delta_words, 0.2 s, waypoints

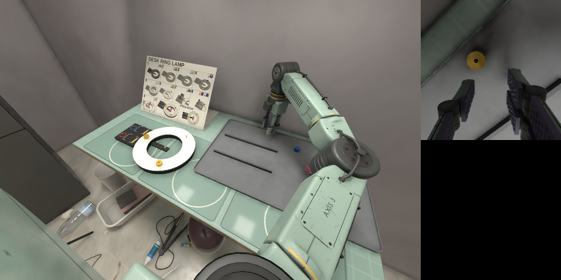R 265 457 576, 0 100 -1, 35 -1 -94, 36. Base. Head 28 43. Camera 522, 0 68 73, 100 0 0

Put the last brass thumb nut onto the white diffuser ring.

R right 1 up 3 away 1 tipnear 1 cw 21 B500500500
